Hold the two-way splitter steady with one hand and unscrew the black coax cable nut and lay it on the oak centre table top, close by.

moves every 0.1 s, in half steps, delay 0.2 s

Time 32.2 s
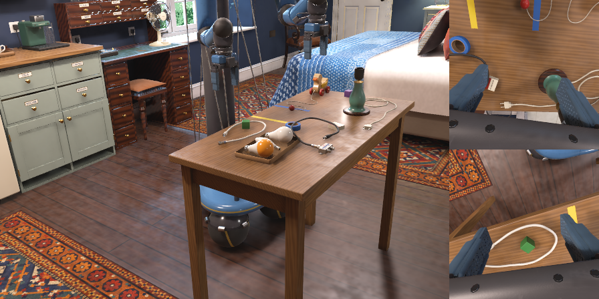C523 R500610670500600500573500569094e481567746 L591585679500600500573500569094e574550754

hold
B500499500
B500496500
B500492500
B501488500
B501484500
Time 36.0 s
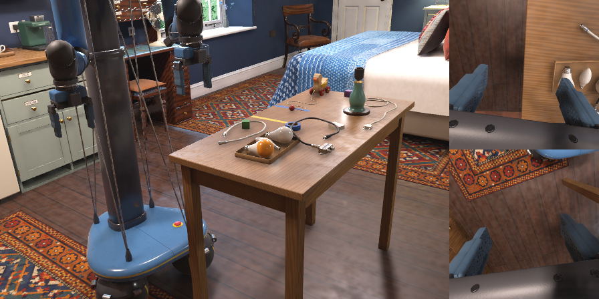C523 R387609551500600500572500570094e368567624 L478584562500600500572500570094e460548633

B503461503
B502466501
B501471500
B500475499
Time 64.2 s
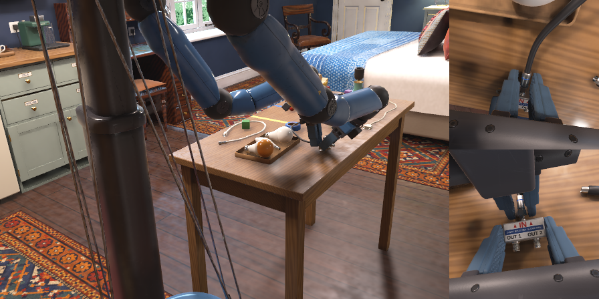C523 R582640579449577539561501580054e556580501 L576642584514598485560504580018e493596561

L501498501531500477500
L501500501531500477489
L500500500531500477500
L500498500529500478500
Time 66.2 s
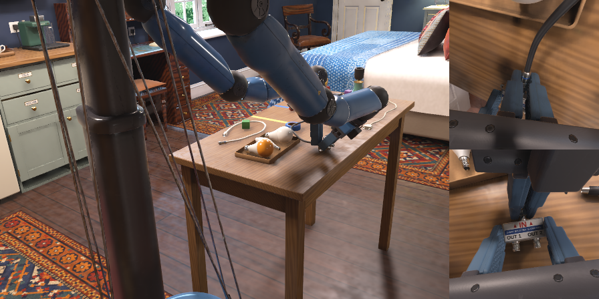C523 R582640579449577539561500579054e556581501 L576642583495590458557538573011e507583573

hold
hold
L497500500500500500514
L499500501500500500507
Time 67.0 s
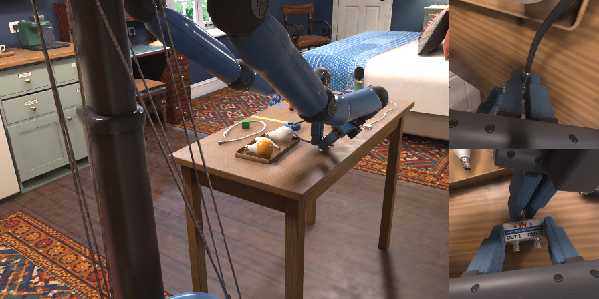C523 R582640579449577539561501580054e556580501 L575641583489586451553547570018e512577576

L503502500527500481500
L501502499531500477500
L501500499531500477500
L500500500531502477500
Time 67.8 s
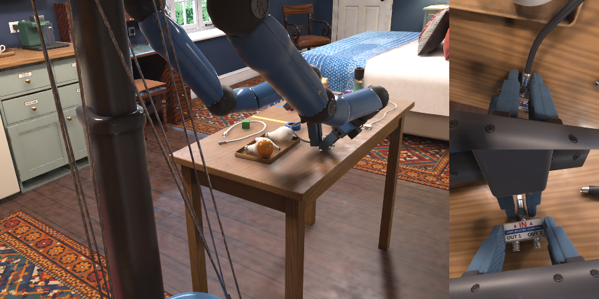C523 R582640579449577539561500580054e556580501 L576642584510597479561511579018e496594563

L501500499531500477500
L500500500531500477500
L501498501531500477489
L501498501531500477500
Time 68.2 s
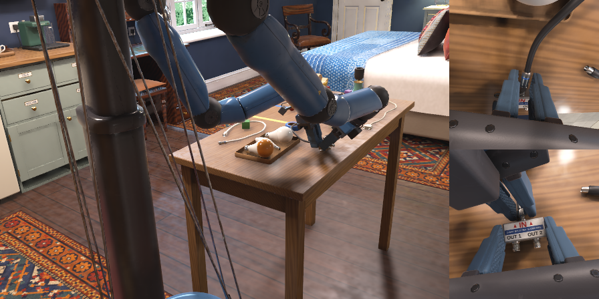C523 R582640579449577539561501580054e556580501 L576642584530595505559477577018e484601556

L501500501526500478500
L500500500506500494500
L497500500482500513500
L497500500471500522500
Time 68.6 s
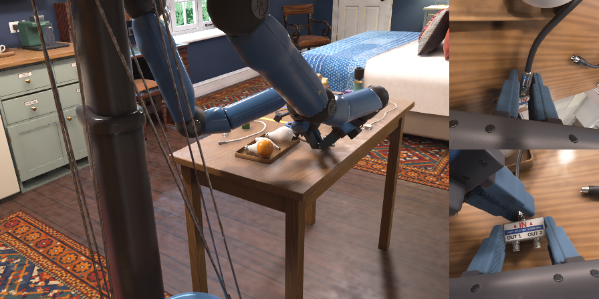C523 R582640579449577539561501580054e556581501 L577642584546585526553451569018e473605550

L500502500469500523500
L499500499468500525500
L497498497468500525500
L497498497469500523500
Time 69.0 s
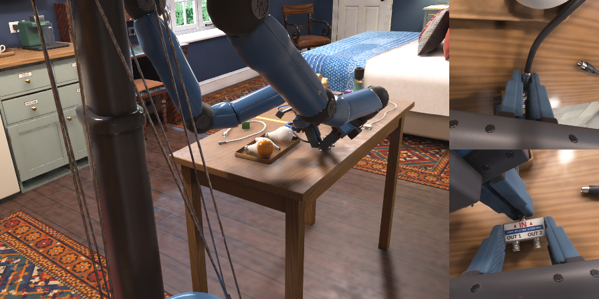C523 R582640579449577539561500579054e556581501 L576642584534594510558471576011e482602554

L497500497471500522504
L497500500471500525500
L497500500469500523500
L499500499469500523500
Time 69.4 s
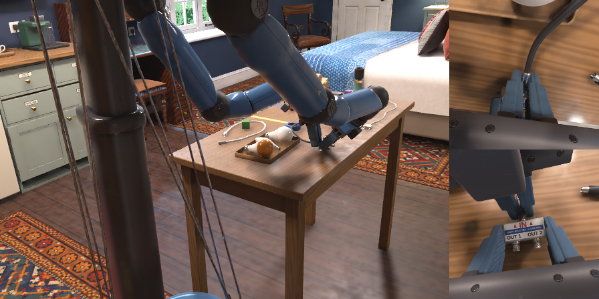C523 R582640579449577539561500579054e556581501 L576642584516598486561501579011e493596562

L496500499472500523500
L497498500471500522500
L497498500471500522514
L497498500483500514507
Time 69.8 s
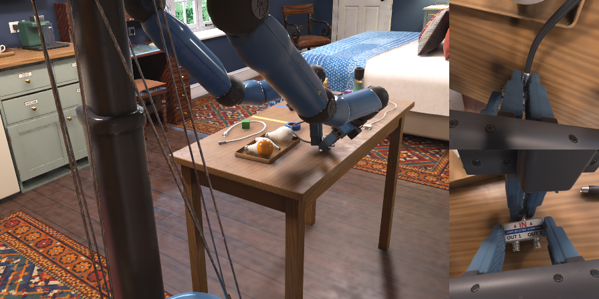C523 R582640579449577539561500579054e556581501 L576642584500594466559528576011e505586570

L500498500
L500500500511500491500
L501500499525500480500
L501500499531500477500
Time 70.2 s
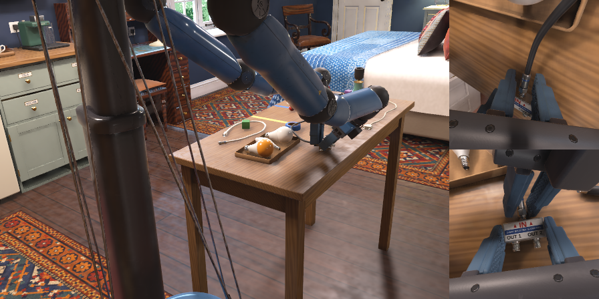C523 R582640579449577539561501579054e556581501 L575642584488586451554547570025e512577576

L500500500531500477500
L501500501531500477500
L503500500531500477500
L501500501531500477500
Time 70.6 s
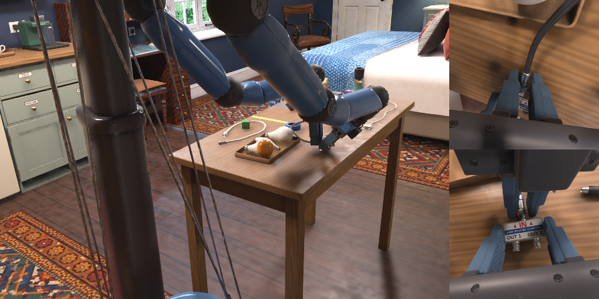C523 R582639579449577539561500580054e556580501 L576642584504595470559522577018e501590568

L500500500531500477500
L503500500531500477500
L503500500531500477500
L501500501531500477500
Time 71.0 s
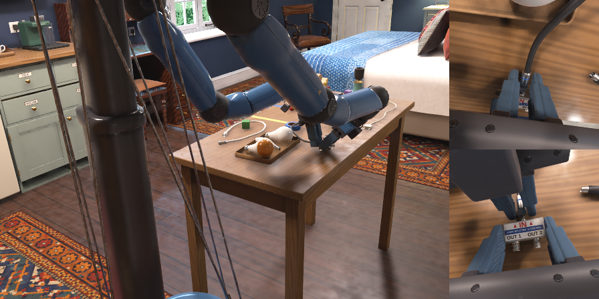C523 R582640579449577539561501580054e556580501 L576642584521597493561492579018e490598559

L500500500531500477489
L500500500531500477500
L501498501528500480500
L500498500507500496500
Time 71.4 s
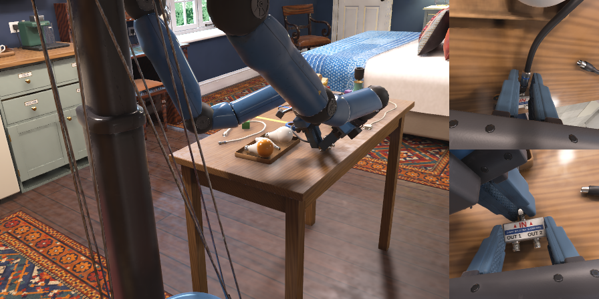C523 R582640579449577539561501580054e556581501 L576642584538591516557463574018e479604553

L499500499482500513500
L499502499471500522500
L499502499469500523500
L497500500469500523504
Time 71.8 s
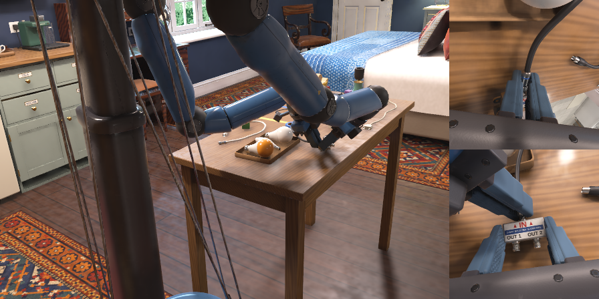C523 R582639579449577539561500580054e556581501 L576641584542589521555457572011e476604551

L496498499469500523500
L496500499469500523500
L496500499469500523500
L497500500469500523500
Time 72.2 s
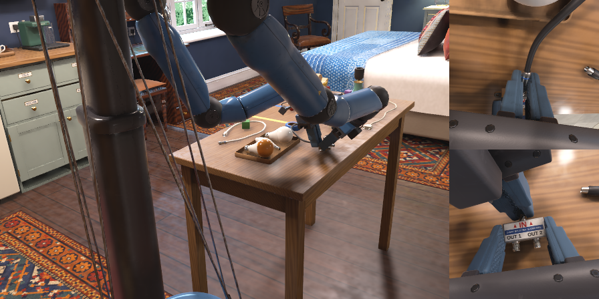C523 R582640579449576539561500579054e556581501 L576642584525597498560486578011e488599558

L497500500469500523500
L496498499469500523500
L496498499469500523500
L497498500471500525500
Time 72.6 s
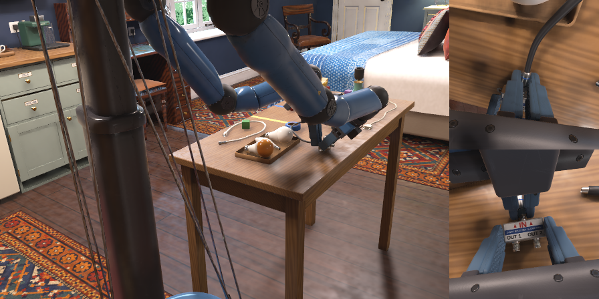C523 R582640579449577539561500579054e556581501 L576642584507596475560516578011e499592566

L497498500472500523500
L497500500482500513500
hold
hold
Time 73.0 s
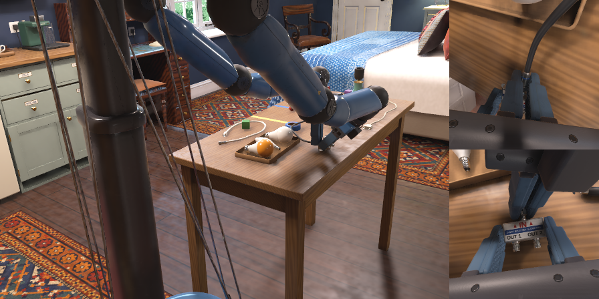C523 R582640579449576539561500579054e556581501 L575642583490588453555545571011e511579575

hold
L497500500
L499500501501500501514
L499500501501500501507
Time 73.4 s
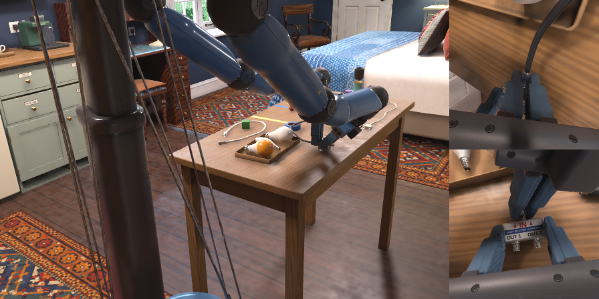C523 R582639579449576539561500580054e556581501 L575641583489586450554547570011e512577576

hold
hold
hold
hold
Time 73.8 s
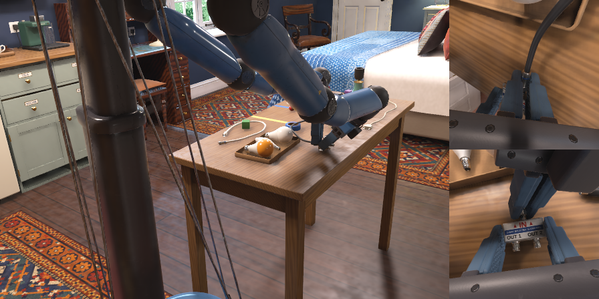C523 R582639579448576539560501580054e556580501 L575641583489586450553547570011e512577576

L500502500507500496500
L503502500520500485500
L503502500526500478500
L501500499531500477500
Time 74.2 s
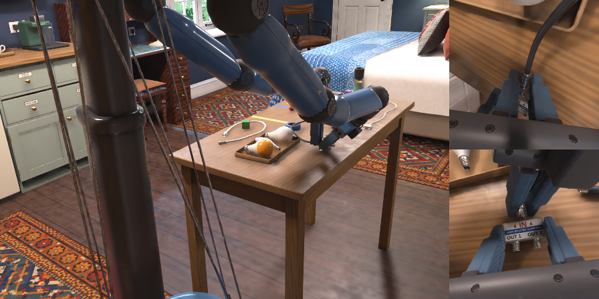C523 R582640579449577539561500579054e556581501 L575642584490587452554545571018e511578575

L500498500531500477500
L500500500531500477500
L503502500531500477500
L503500500531500477500
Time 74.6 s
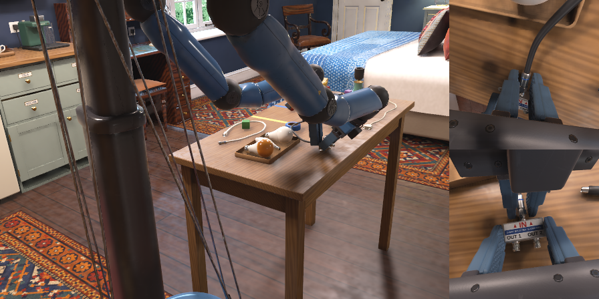C523 R582640579449577539561500580054e556580501 L576642584506596473560518578018e500591567

L501500501531500477500
L501500501531500477500
L503500500531500477500
L501500499531500477500
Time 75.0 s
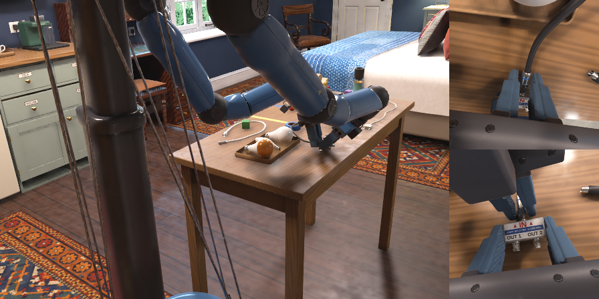C523 R582640579449577539561501580054e556580501 L576642584523597496560488579018e489599559

L500500500531500477489
L500498503531500477500
L500498500520500485500
L499500499493500504500
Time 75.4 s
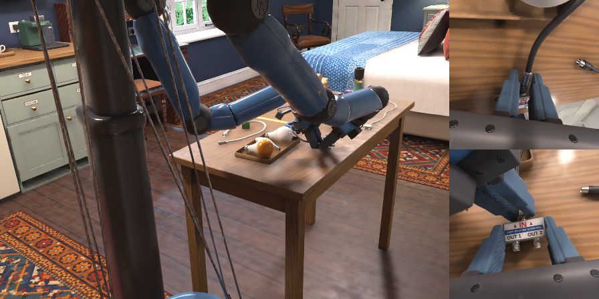C523 R582640579449577539561501580054e556581501 L576642584540590519555460573018e477604552

L499502499473500519500
L500502500469500523500
L499502499469500523500
L496500499469500523504
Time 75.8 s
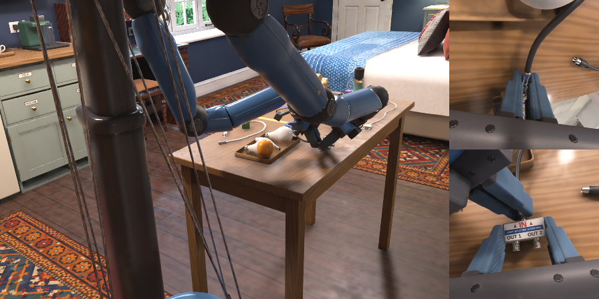C523 R582640579449577539561500579054e556581501 L576641584540590518556461573011e478604552

L496498499469500523500
L496498499469500523500
L499500499469500523500
L499500499469500523500
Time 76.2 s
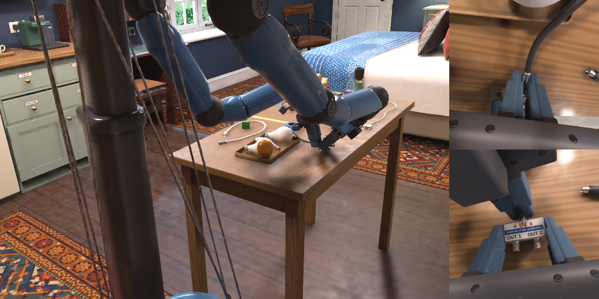C523 R582640579449577539561500579054e556581501 L576642584523597495560490579011e489599559

L497498500469500523500
L496498499469500523500
L496500499471500522500
L497500500471500522500
